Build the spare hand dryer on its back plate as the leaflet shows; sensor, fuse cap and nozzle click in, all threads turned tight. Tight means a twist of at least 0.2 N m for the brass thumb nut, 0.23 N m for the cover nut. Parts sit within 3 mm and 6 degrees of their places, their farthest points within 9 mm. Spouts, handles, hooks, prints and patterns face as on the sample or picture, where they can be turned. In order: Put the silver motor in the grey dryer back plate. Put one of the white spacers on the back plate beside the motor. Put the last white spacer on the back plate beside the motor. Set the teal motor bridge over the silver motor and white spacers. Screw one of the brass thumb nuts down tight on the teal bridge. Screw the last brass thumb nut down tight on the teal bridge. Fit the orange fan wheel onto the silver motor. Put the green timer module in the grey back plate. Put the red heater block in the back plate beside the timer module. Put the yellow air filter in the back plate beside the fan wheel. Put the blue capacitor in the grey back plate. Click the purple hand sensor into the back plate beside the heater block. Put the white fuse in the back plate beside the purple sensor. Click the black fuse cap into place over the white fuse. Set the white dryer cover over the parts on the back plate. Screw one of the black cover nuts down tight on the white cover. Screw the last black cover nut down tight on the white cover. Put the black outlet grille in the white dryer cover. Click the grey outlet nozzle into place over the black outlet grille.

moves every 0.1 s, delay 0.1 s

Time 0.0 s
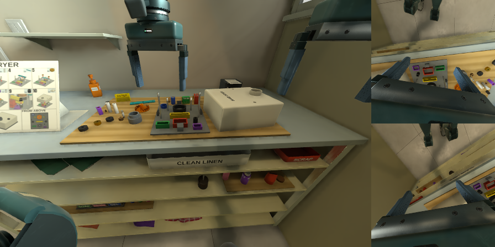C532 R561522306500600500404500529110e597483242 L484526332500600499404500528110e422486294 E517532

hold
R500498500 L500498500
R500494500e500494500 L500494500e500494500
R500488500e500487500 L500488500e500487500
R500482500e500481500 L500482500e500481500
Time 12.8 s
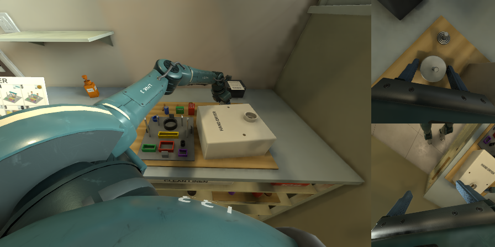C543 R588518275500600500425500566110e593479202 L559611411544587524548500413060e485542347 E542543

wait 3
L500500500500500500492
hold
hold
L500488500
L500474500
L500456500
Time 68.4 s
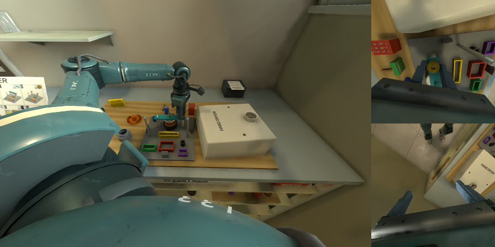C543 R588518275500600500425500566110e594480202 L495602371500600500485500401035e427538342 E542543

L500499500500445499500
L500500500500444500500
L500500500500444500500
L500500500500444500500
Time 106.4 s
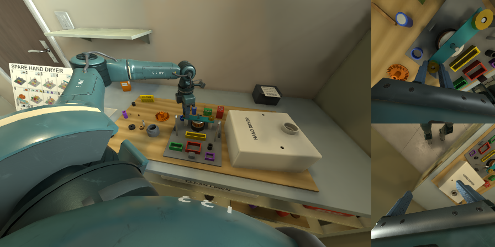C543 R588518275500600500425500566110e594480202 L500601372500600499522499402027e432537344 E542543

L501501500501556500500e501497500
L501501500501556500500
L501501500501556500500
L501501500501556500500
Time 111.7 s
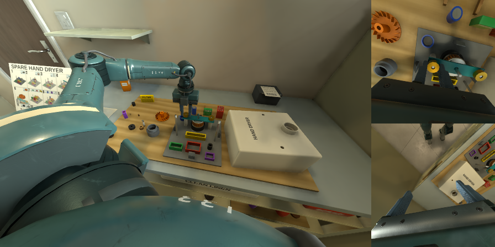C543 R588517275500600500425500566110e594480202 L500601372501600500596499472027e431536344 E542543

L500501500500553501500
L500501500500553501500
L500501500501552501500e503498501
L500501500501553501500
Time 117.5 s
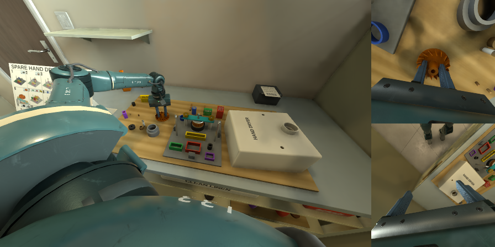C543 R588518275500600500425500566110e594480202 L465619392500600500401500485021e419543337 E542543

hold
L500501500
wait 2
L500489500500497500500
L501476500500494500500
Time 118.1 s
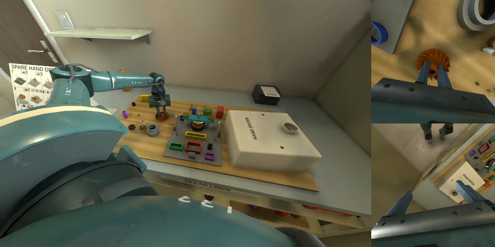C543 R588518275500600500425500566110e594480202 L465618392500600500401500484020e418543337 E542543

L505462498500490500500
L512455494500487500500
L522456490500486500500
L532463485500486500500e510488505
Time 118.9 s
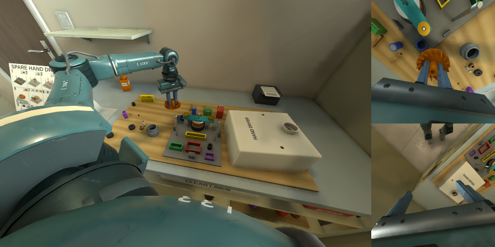C543 R588518275500600500425500566110e594480202 L488591382499600501414500448020e425536341 E542543

L547491478499485499500
L547492478500486499500
L544496479500487499500
L538501482500488500500
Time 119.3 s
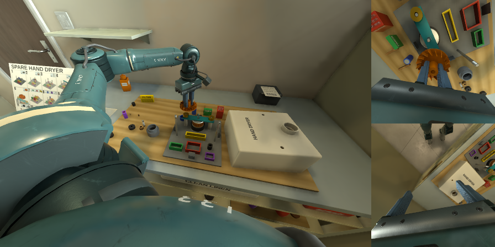C543 R588518275500600500425500566110e594480202 L507588373500600500426500432020e438533346 E542543

L527506488500491500500e520495505
L516509493500494499500
L507509497
L502508499500499500500
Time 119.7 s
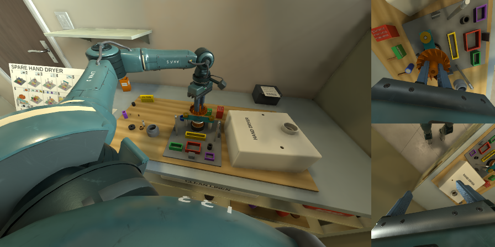C543 R588518275500600500425500566110e594480202 L515590369500600500433500425020e443532347 E542543

L500504500
L500502500
hold
hold
hold
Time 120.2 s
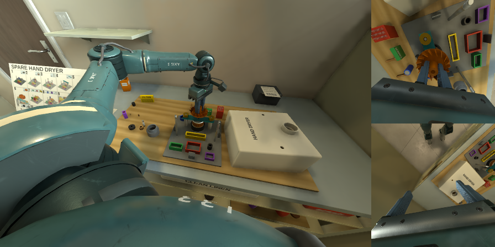C543 R588518275500600500425500566110e594480202 L515592369499600500434500425020e444533348 E542543

L500502500
L500504500
L499506500
L499508500
L500511500
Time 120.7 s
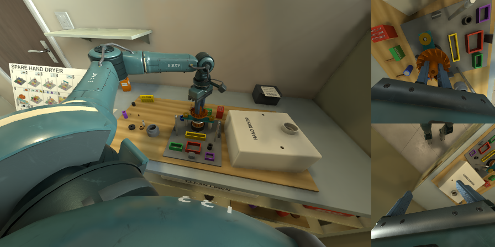C543 R588518275500600500425500566110e594480202 L515594369499600500434500425020e444533348 E542543

L501513500
L500516500
L500516500
L500511500
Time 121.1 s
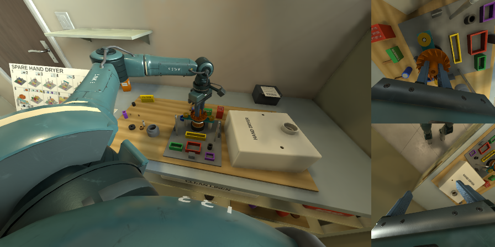C543 R588518275500600500425500566110e594480202 L515598369499600501434500425020e444535348 E542543

hold
hold
L500506500
L500510500
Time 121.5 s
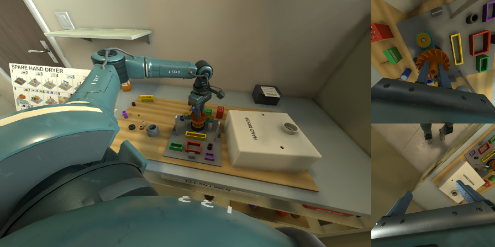C543 R588518275500600500425500566110e594480202 L515600369500600501434500425020e445536348 E542543

L500512500
L500511500
L500514500
L500517500
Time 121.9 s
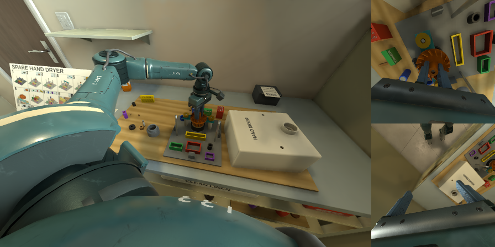C543 R588518275500600500425500566110e594480203 L516602370499600501434500425020e445536349 E542543

hold
L499516500
L499509500
L499503500
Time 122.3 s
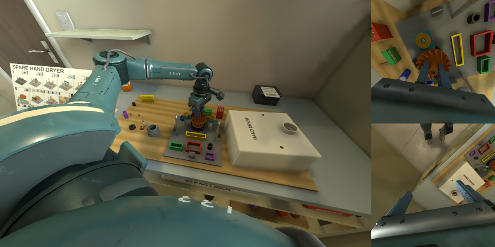C543 R588518275500600500425500566110e594480203 L516602370500600501434500425020e445536349 E542543

L500501500
hold
hold
hold
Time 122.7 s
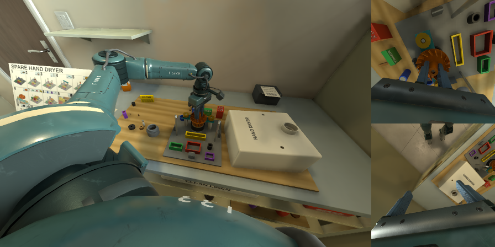C543 R588518275500600500425500566110e594480202 L515601369500600500434500425020e445536348 E542543

L500501500500500500510
L500501500500500500507
hold
hold
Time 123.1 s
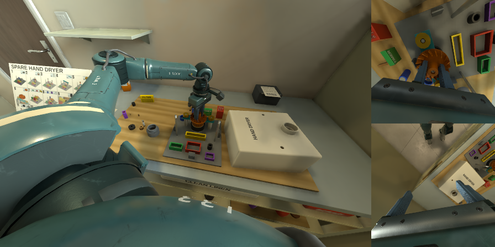C543 R588518275500600500425500566110e594480202 L515602369499600500434500425027e445536348 E542543

L500498500
L500488500
L501477501500499500500
L506473510500494500500
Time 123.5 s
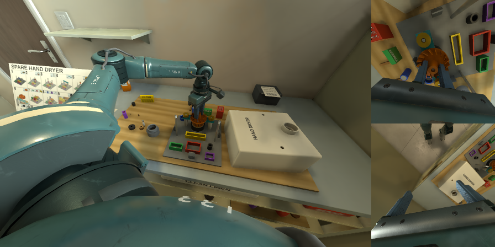C543 R588518275500600500425500566110e594480202 L515598369500600500434500425027e444536348 E542543

L513476521500487500500
L519490531500483500500e529493504
L522505536499482500507e536498504
L523515538500482500500
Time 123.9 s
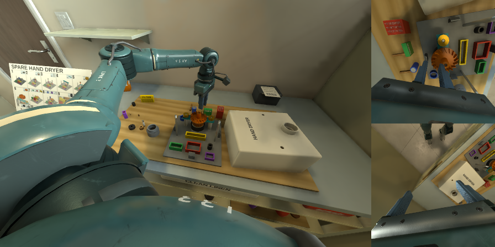C543 R588518275500600500425500566110e594480202 L521591379499600500449500414028e451532349 E542543

L521519536500482500500
L519522532500483500500
L516523526501485500500
L510521517501488500500
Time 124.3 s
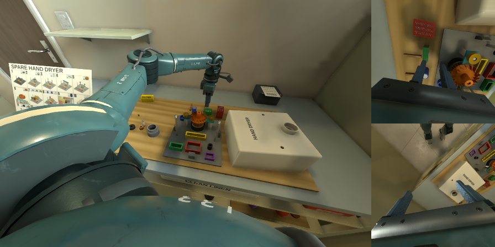C543 R588518275500600500425500566110e594480202 L531600394499600499475499403034e472537349 E542543

L505517510501492500500
L502513505501496500500
L501510502
hold
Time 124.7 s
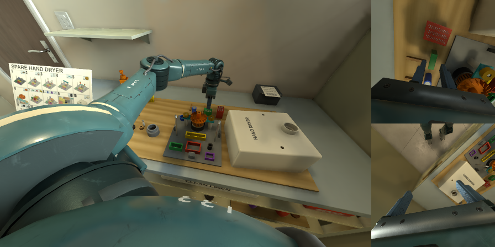C543 R588518275500600500425500566110e594480202 L532606397499600500483500402034e476541349 E542543

L500502500500500500500
hold
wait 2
L499509500
L498518501
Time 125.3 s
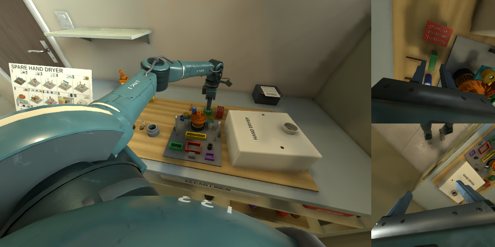C543 R588518275500600500425500566110e594480202 L532606397499600500483500402034e476542349 E542543

L498519501
L500515501500500500474
L501508500
L500504499
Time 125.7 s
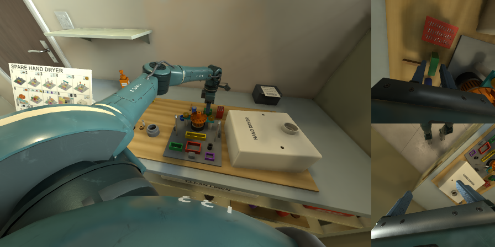C543 R588518275500600500425500566110e594480202 L532614398499600500483500402026e477545349 E542543

hold
hold
hold
L500489501
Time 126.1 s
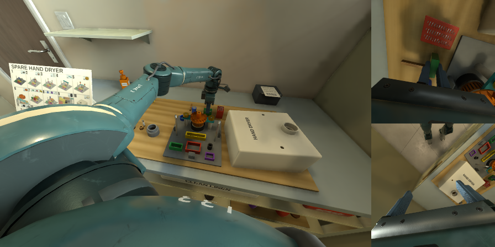C543 R588518275500600500425500566110e594480202 L532614398499600500483500402016e477545349 E542543

L500475500
L499460498
L497452495
L491452486
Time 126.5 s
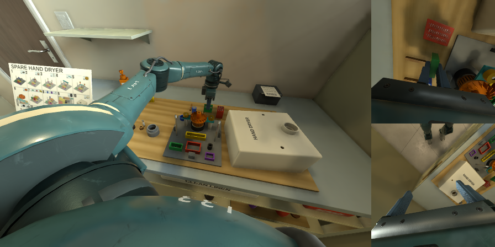C543 R588518275500600500425500566110e594480202 L531602397499600500483500402016e474538349 E542543

L484458476
L476470468
L473479462500501500500e452485497
L470488458
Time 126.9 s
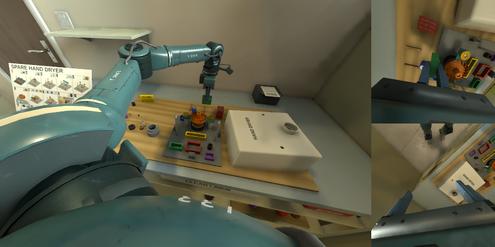C543 R588518275499600500425500566110e594480202 L524586386499600501482500402016e456530349 E542543

L470493456
L470496455
L470497455
L469497456
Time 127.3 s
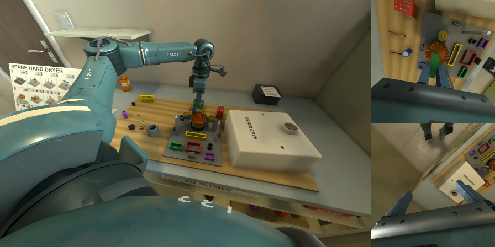C543 R588518275499600500425500566110e594480202 L511583368499600501482501402016e438530345 E542543

L469498456499501500500
L469501456
L470506457
L472515459
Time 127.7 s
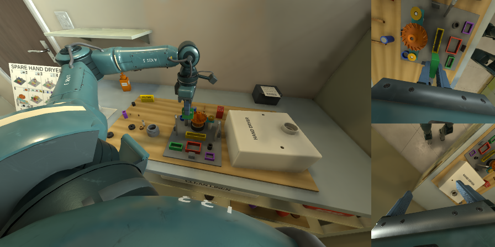C543 R588518275499600500425500566110e594480202 L499583349500600501481501402016e423534339 E542543

L475524463
L482533473
L489536484
L495532493
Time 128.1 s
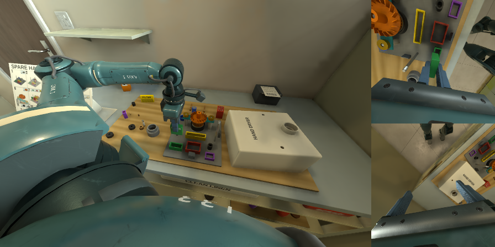C543 R588517275500600500425500566110e594480202 L490594336499600500481500402016e415539334 E542543

L499523498
L500515500
L500509500
L500504500
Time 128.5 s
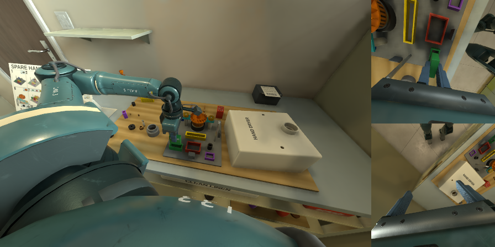C543 R588518275500600500425500566110e594480202 L489603334499600500481500402016e415541334 E542543

L500501500
hold
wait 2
L501501500
L501503500
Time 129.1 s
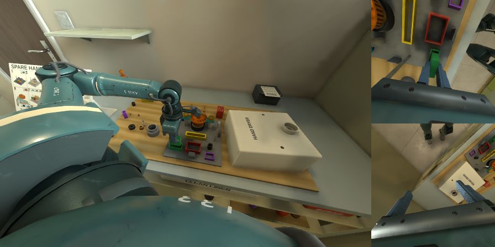C543 R588518275500600500425500566110e594480202 L489604334500600500481500402016e415541334 E542543

L501506499
L500507499e502498500
L500510500e502498500
L500513500
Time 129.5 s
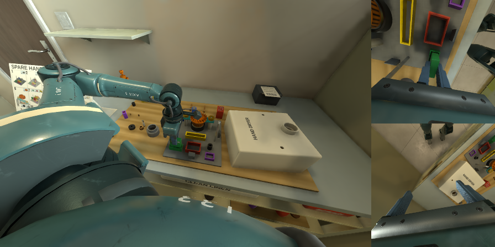C543 R588518275500600500425500566110e594480202 L489607334499600500481500402016e415541335 E542543

L500514500
L500513500
L500513500
L500512500
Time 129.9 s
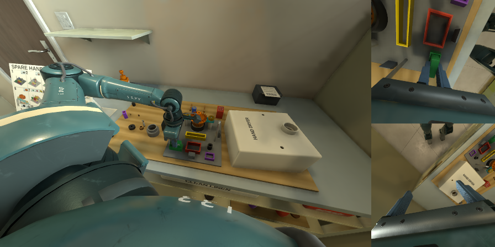C543 R588518275500600500425500566110e594480202 L489612334500600500481500402016e416541336 E542543

L500513500
L500516500
hold
hold
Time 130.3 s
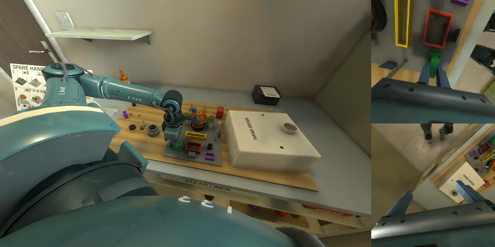C543 R588518275500600500425500566110e594480203 L489612335500600500481500402016e417541336 E542543

L500509500
L500502500
L500501500
hold
hold
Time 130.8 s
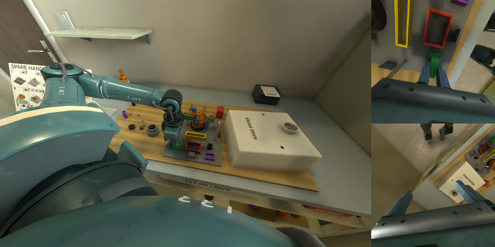C543 R588518275500600500425500566110e594480202 L489611334499600500481500402016e416541335 E542543

hold
L500501500500501500510
hold
hold
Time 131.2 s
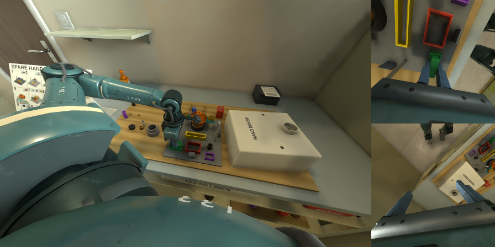C543 R588518275500600500425500566110e594480202 L489612334500600500480500402022e416541335 E542543

hold
L500497499
L500486500
L502474501500500499500
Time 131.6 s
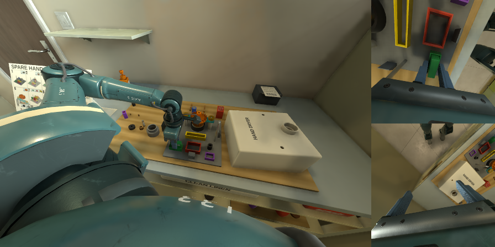C543 R588518275500600500425500566110e594480202 L489611334499600500480500402026e416541335 E542543

L507462507499500497500
L515456514499500496540
L525463524499501495540
L534475532499501495539e524485515
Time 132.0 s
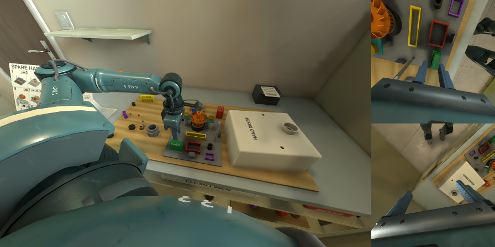C543 R588518275500600500425500566110e594480202 L494595338504600499480500402037e418538336 E542543

L539487538498501494500
L541494540499501494500
L540500539499501495500
L541502539499501494500
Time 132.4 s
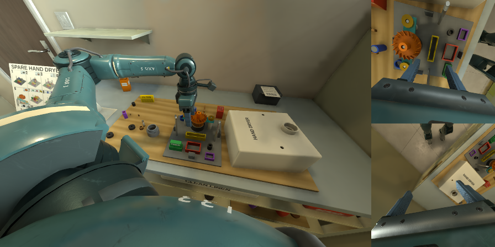C543 R588518275500600500425500566110e594480202 L507590352511599497478499402068e427534342 E542543

L541503539499501494500e536496512
L541503539499501494500
L541503540499501494500
L541504540499501494500
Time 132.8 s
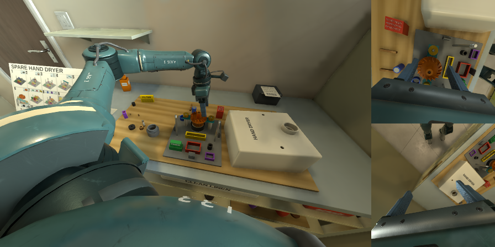C543 R588518275500600500425500566110e594480202 L527590371520598494477499403071e448533348 E542543

L541506540499500494500
L540511538499500495500
L536518535500501495500
L530524530500501495500
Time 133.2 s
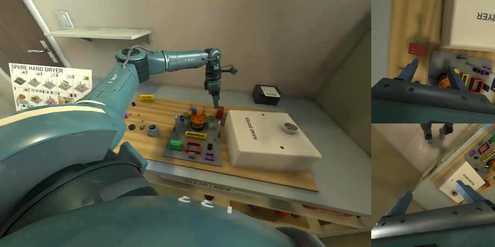C543 R588518275500600500425500566110e594480202 L544592388528596492476499403071e469538350 E542543

L519525520500500496500
L509523509500500497500
L503517504
L500512501
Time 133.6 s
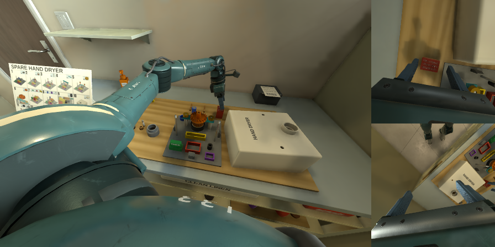C543 R588518275500600500425500566110e594480202 L551602395532594491475500403071e479544348 E542543

L500506500
hold
hold
hold
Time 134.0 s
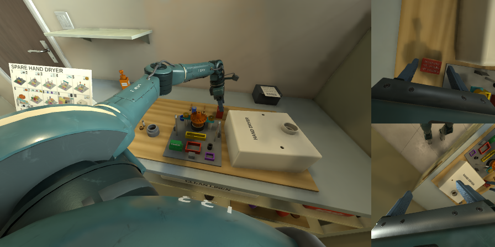C543 R588518275500600500425500566110e594480202 L551604395533594492475500403071e479544348 E542543

hold
L500509502
L499516503
L499518502
L500514501500500500474
